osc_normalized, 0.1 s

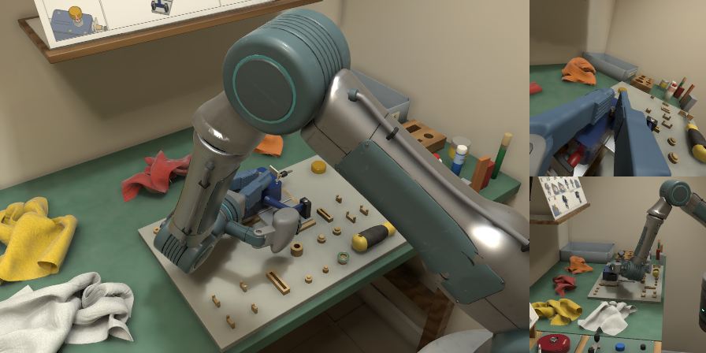R 590 -73 104, 31 -94 -14, -95 -32 0, 8. Base. Camera 13 436 695, 59 -53 -60, -66 -75 0

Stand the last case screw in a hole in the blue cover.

[0.000, -0.003, -0.009, 0.000, 0.000, 0.000, 0.82, 0.000, 0.000, 0.000]
